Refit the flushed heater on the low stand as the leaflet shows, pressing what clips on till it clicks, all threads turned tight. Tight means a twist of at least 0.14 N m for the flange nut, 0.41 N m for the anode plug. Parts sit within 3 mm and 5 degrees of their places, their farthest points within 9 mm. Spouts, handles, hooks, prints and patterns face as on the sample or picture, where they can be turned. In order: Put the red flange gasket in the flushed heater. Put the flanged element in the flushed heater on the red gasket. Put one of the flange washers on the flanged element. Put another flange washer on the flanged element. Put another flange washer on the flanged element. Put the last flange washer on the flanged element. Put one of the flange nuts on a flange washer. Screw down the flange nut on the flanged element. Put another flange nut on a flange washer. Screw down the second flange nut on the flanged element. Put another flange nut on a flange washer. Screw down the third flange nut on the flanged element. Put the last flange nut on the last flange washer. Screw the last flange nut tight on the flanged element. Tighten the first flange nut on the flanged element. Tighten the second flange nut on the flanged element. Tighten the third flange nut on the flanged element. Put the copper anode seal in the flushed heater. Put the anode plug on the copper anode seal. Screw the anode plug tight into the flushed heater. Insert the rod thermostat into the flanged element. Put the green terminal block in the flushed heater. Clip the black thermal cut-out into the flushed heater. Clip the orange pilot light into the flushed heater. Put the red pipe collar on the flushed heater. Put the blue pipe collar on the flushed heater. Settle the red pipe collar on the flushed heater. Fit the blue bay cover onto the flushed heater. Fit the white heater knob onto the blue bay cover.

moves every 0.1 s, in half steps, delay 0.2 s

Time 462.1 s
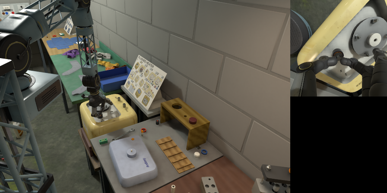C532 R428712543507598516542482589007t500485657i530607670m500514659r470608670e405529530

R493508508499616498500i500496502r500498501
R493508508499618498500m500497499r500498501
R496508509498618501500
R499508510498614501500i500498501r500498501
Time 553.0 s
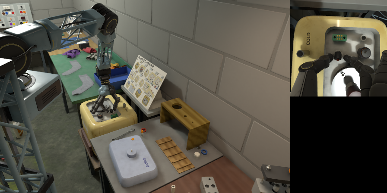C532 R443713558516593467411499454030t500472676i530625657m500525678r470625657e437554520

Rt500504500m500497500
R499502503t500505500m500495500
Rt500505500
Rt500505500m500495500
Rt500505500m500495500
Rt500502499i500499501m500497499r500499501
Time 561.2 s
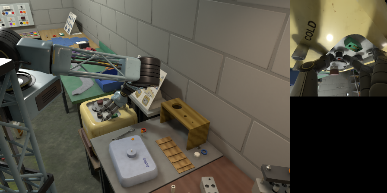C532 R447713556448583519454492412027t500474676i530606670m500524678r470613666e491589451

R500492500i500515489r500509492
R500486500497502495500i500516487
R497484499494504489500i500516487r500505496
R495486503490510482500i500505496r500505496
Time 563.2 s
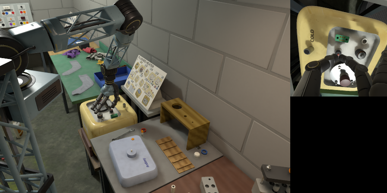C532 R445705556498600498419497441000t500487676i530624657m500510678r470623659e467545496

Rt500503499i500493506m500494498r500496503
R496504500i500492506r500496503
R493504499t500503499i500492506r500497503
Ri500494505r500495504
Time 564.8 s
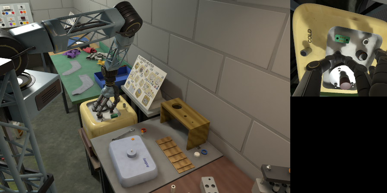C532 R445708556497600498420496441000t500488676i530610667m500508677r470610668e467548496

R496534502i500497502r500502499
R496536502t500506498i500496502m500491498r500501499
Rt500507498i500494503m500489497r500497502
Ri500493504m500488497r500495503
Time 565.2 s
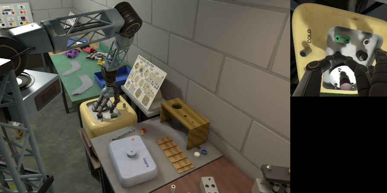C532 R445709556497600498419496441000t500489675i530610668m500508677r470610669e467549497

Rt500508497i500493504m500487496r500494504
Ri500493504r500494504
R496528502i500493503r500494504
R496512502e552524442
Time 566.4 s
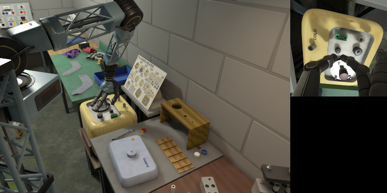C532 R445698556497600498420496441010t500483676i530617663m500515678r470620661e468540494

Rt500499500
hold
Rm500501500
Rt500489504m500511503
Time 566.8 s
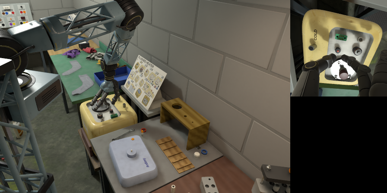C532 R445698556497600498420496441013t500481676i530623659m500517678r470624658e468540494

Rt500466508m500534507
Rt500447505m500557503
Rt500440498m500561497
Rt500456494m500543493
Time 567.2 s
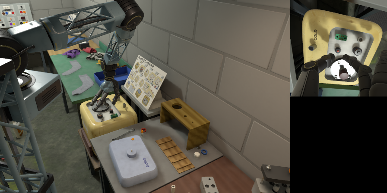C532 R445698556497600498420496441035t500471680i530623658m500529682r470625657e468540494

Rt500474494
Rt500485495
hold
R498504501t500497498m500499500
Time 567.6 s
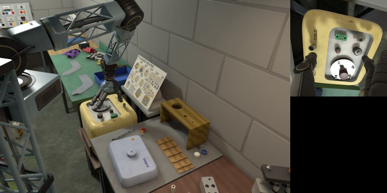C532 R445698556497600498420496441150t500415679i530623658m500588679r470625657e468540494

R502504495t500503499m500495500
R509504488t500508499m500492500
R517504477t500510499m500490499
R527504467t500510499m500490499
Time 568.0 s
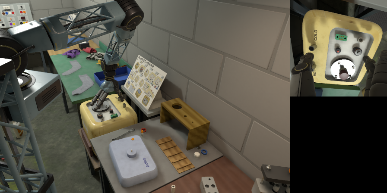C532 R446698555497600498420496441152t500410677i530623658m500588679r470625657e468540493

R534504458t500509500m500490500
R538504454t500508500m500490500e577514398
R542504452498504501500t500507500m500489500
R541504450498510501500t500506500m500488500
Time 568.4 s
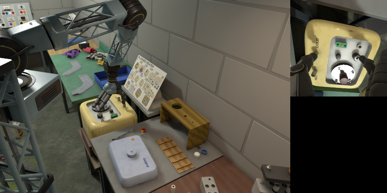C532 R451698549497600498420496441130t500422676i530623658m500575678r470625657e472537489

R542504452498514501500t500507500m500488500
R540504453498514501500t500507500m500489500
R539506451496514502500t500508500m500489500e568526392
R542506452496514502500t500508500m500489500e567532390
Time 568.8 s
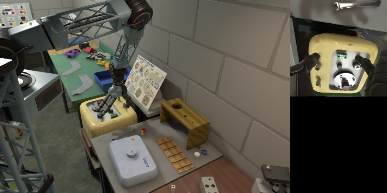C532 R461698538496600498416495446109t500429676i530623658m500561678r470625657e478534480

R542504452496516502500t500509500m500488495e565530386
R540504453498516501500t500509500m500488490e563532386
R538504454497516499500t500510500m500488486e561538387
R540506453497516499500t500509500m500490487e558540386
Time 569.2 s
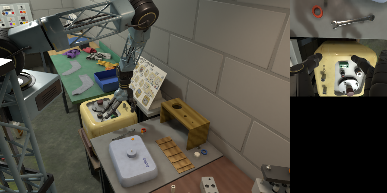C532 R471698528493600497411493454087t500437676i530623658m500548677r470625657e483533470

R541506454498518501500t500509499m500490491e553536389
R541506454498518501500t500509495m500490496e550538388
R540506453496518502500t500511490m500491499
R542508452496516502500t500511485
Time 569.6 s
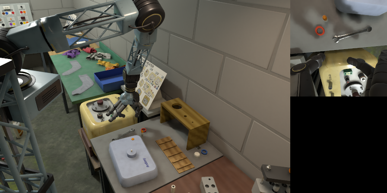C532 R480698517492600497407492464062t500447676i530623658m500533662r470625657e488532459

R543508454498516501500t500511486m500495500
R541510454498516501500t500510490m500496500
R538514456498518501500t500508495
R537518459497516499500t500507499e538568395
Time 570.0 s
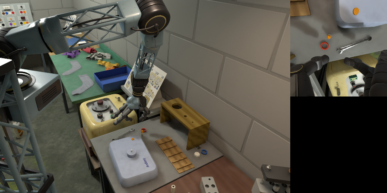C532 R490699507490599497404489474039t500462663i530623658m500524660r470625657e492531448

R530524467499510498500t500506501
R520526478499506498500t500506501
R509524491499504498500t500505500
R501522502t500500499m500499500
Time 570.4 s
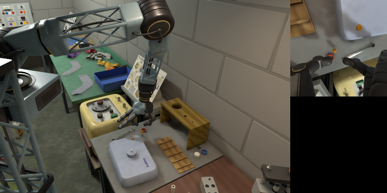C532 R498702497488599498402488483028t500471658i530623658m500521660r470625657e495533439

Rt500501499i500500499m500496498r500498502
R496508505t500501500i500502498m500500499r500500499
Rt500501500i500502498m500499499
Rt500502499i500502498m500498499r500499501
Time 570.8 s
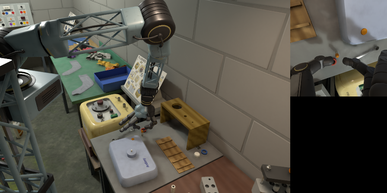C532 R500705496488599498402488485023t500474657i530623659m500520660r470624657e496536438

Rt500502500i500504496m500501501r500505496
Rr500505496
R496502505r500503497
R497502506i500503497
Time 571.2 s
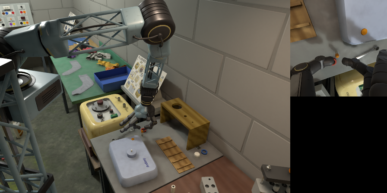C532 R500705496488599498402488484020t500475657i530620661m500519659r470622660e496536438

hold
hold
Ri500503497
hold
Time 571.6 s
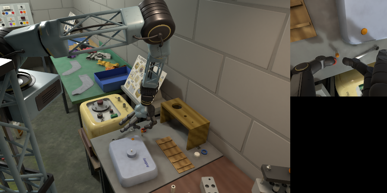C532 R500705496488599498402488484021t500476658i530620661m500521660r470625657e496536438

R496508505i500503497
R496516505i500503497
R496524505i500506494
R496530505
R496532505498504496500
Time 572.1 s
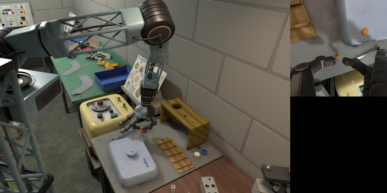C532 R500707496488599498402488484021t500476658i530617663m500521660r470625657e496537439

R496530505
R496524505
R496516502499502498500
R497510504
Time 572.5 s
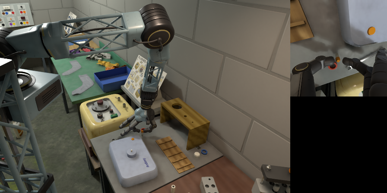C532 R500712496488599498402488485021t500476658i530619662m500521660r470625657e496541441

hold
hold
Rt500502500m500498500
Rt500505500m500495500
hold
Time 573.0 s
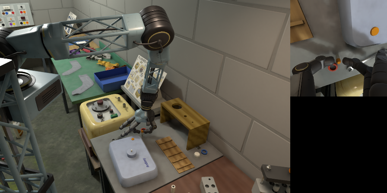C532 R500714496488599498402488485021t500476658i530619662m500521660r470625657e496542441

Rt500504500m500495500
Rt500503500m500495500
Rt500503500
Rt500500499i500505495m500498498r500499501
R496506505t500500499i500502499m500497498r500493506
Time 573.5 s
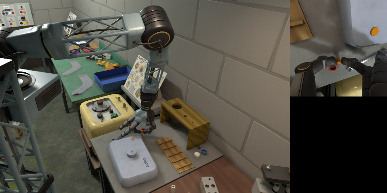C532 R500714496488599498402488485011t500481658i530619662m500515660r470625657e496542441

Ri500499501e521562434
Rt500503499i500497502m500496498r500492506
Ri500496503r500492506
Ri500496503m500496499r500492506
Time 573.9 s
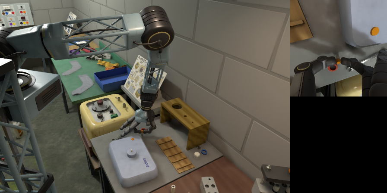C532 R500714496488599498402488485010t500481657i530619662m500514660r470620661e496543441

Ri500495504r500492505
Rr500493504
hold
Ri500501499r500497502
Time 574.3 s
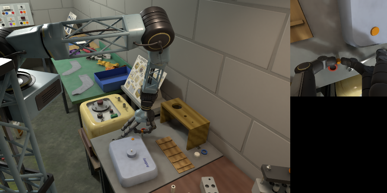C532 R500714496488599498402488485010t500482657i530614666m500514660r470611668e496543441

hold
R496502505
R494488506
R485474510499500498500
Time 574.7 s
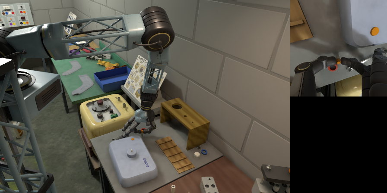C532 R500714496488599498402488485010t500482657i530611668m500514660r470606670e496543441

R458466523499496498500
R426466541497492499500e507520480
R399472558497490499500e503520501
R385478565496490497500e500526516
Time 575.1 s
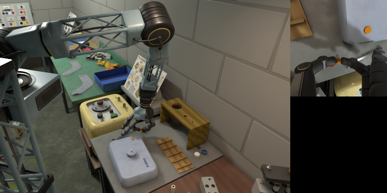C532 R497709497488599498402488482010t500481658i530610669m500514660r470605671e495538442

R377484568499488498500
R376488569499488498500
R376492566497488499500e496526523
R375494567497490499500e499534519
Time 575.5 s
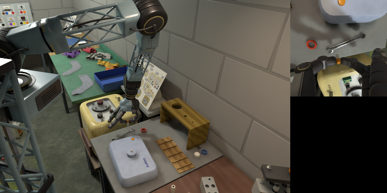C532 R475703509488599496405488471010t500481658i530610669m500514660r470605671e489533458

R377496563498490501500e501534513
R385498561500488500500e499534514
R402508554500488500500e506536503
R421516543500490500500e518540488
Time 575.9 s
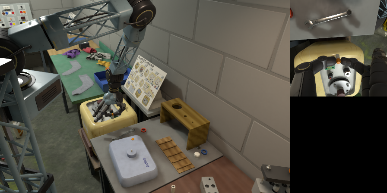C532 R450700523489599495409488460010t500481658i530610669m500514660r470605671e478533478

R452526524500494500500e533544468
R475530509e543540454
R492522502499498498500e553528439
Re554520436
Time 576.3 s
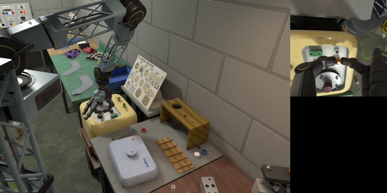C532 R434702532489599494413488453010t500481658i530610669m500514660r470605671e470537491

R496504500500500500500
hold
hold
R496510500499500498500
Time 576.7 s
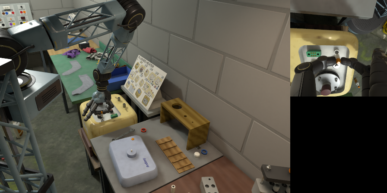C532 R433705532490599494413488452010t500481658i530610669m500514660r470605671e470539492

R496516500
R496524500498500496500
R496526500498500496500
R494526501498500496500
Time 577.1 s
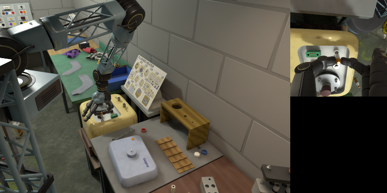C532 R433706532490599494413489452010t500481658i530610669m500514660r470605671e469540492

R496524500
R496520500
R496516500499500498500
R496512500
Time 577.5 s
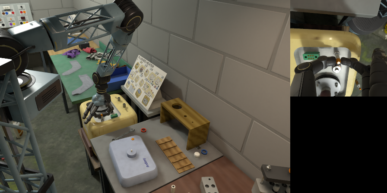C532 R433710532492599494413490453010t500481658i530610669m500514660r470605671e467543495

hold
R496504500
hold
hold
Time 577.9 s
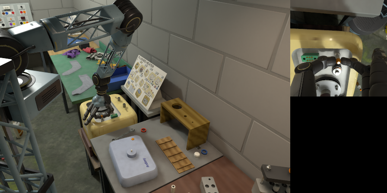C532 R433712532492600493413490453010t500481658i530610669m500514660r470605671e467544496

hold
hold
R495504498
hold
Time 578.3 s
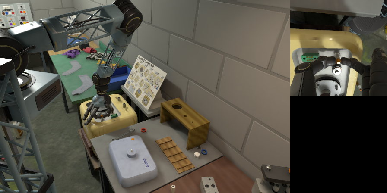C532 R433712532492600494413490453010t500481658i530610669m500514660r470605671e467544496

hold
hold
hold
R496510500t500505498i500505496m500490495r500502499
R496514500t500510495i500504497m500483490r500501500
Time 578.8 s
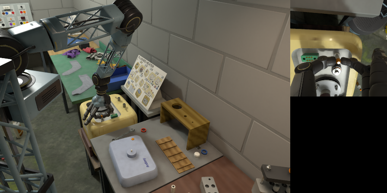C532 R433712532492600494413490453010t500481658i530610669m500514660r470605671e467544496

R496516500t500514492i500502498m500478486r500497502e557524437
R496516500t500513493i500500499m500480487r500494503e557522437
R496516500i500499500m500481488e557524437
R495518498t500512494i500501499m500481489r500495503
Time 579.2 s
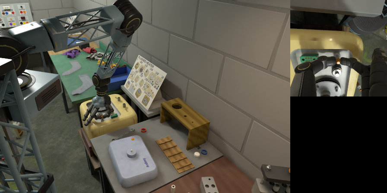C532 R433714532493600494413490453007t500482657i530610669m500512660r470606671e467545496

R495522498t500513494i500503498r500494503
R495524498m500479489
R494524497t500514494m500478488r500497501
Rt500514494r500498501
